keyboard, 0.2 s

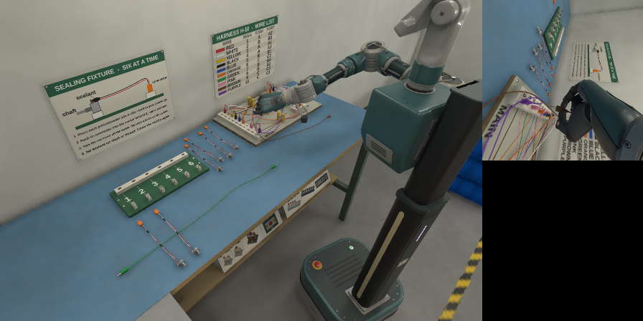R 73 674 1104, -43 66 61, -86 -11 -49, 0, tips 17 36 106, 19 55 109, 7 45 63, -10 43 56, -22 41 51. Base. Camera 1608, -1 65 76, 100 1 0

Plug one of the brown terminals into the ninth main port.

> a10 f13 w6 i7 q6 j5 thumb 0 4 -3 index 0 -3 -3
